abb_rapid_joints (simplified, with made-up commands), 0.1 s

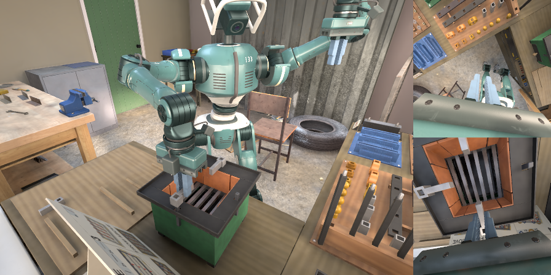R joints 105 32 -113 59 -72 84 68, 598 -275 207, 0 0 -100, 70 71 0, 11. L joints 136 49 -98 97 -56 113 -128, 380 248 451, 0 1 -100, -1 -100 -1, 13. Torso joints 423. Base. Camera 1016 -297 574, -86 17 -48, 20 98 -2
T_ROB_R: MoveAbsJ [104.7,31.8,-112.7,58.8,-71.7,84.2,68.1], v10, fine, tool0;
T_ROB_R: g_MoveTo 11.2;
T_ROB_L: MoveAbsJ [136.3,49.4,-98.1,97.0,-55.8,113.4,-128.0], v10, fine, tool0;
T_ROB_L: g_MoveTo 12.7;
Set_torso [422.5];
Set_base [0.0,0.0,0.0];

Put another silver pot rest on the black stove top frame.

T_ROB_R: MoveAbsJ [103.9,31.9,-112.8,59.1,-72.1,83.2,68.4], v40, fine, tool0;
T_ROB_R: g_MoveTo 0.2;
